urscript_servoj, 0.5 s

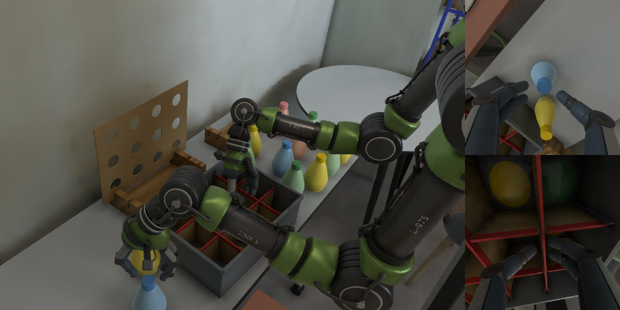R joints -13 13 82 -143 92 -58, 482 -55 87, -29 -5 -96, -17 -98 10, 17, tips 0 -18 145, 12 16 146, -12 16 147. L joints 10 2 108 -15 -73 -157, 522 330 161, 0 0 -100, 83 55 0, 44, tips 0 31 145, 12 -30 147, -12 -30 146. Torso joints 676. Base. Camera 170 751 898, 32 -72 -62, -88 -47 8
servoj([-0.2299, 0.2250, 1.4334, -2.4915, 1.6130, -1.0080]) # right
rq_move(220) # right
set_thumb([0.000, -0.018, 0.145]) # right
set_index([0.012, 0.016, 0.146]) # right
set_middle([-0.012, 0.016, 0.147]) # right
servoj([0.1809, 0.0409, 1.8900, -0.2648, -1.2825, -2.7489]) # left
rq_move(167) # left
set_thumb([0.000, 0.031, 0.145]) # left
set_index([0.012, -0.030, 0.147]) # left
set_middle([-0.012, -0.030, 0.146]) # left
set_torso([0.676])
set_base([0.000, 0.000, 0.0000])

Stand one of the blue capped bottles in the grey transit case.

servoj([-0.0773, 0.1172, 1.8038, -2.5072, 1.7444, -0.8887]) # right
rq_move(206) # right
set_thumb([0.000, -0.023, 0.145]) # right
set_index([0.012, 0.022, 0.146]) # right
set_middle([-0.012, 0.022, 0.147]) # right
servoj([0.1754, 0.0194, 1.7950, -0.2873, -1.1675, -2.7022]) # left
rq_move(215) # left
set_thumb([0.000, 0.019, 0.145]) # left
set_index([0.012, -0.018, 0.147]) # left
set_middle([-0.012, -0.018, 0.146]) # left
set_base([0.000, 0.000, 0.0004])
